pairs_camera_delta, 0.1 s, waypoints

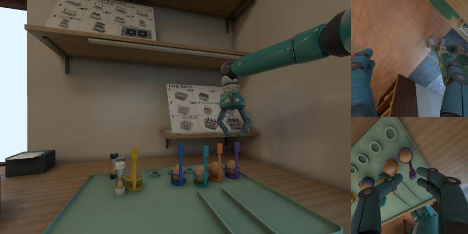R 217 58 545, 3 100 -7, 95 -5 -31, 25, tips 0 -21 145, 12 21 147, -12 21 147. L -429 -12 -330, 0 100 0, 70 0 72, 126, tips 0 75 145, 12 -74 147, -12 -74 147. Base. Head -46 0. Camera 230, 0 -100 0

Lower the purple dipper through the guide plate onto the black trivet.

R: position x=+7 y=+0 z=-13 rotation rx=-1.1 ry=+19.2 rz=-1.8 grip=-6 thumb thumb_x=+0 thumb_y=+5 thumb_z=-1 index index_x=+0 index_y=-4 index_z=-1 middle middle_x=+0 middle_y=-3 middle_z=-1 | L: position x=+1 y=+1 z=+0 rotation rx=-0.2 ry=+0.0 rz=-0.1 | base forward=+0 left=+0 turn_left=+0.0 | head pan=+0.3 tilt=+0.0
